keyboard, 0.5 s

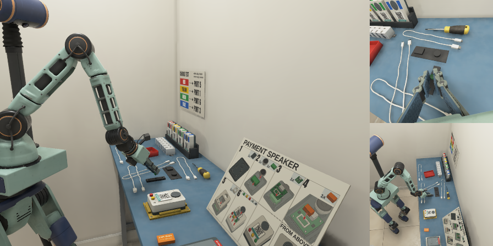R -140 472 1120, 43 72 54, 78 0 -63, 11. Base. Camera 1348, 0 22 98, 100 0 0

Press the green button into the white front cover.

> d9 r46 s85 x11
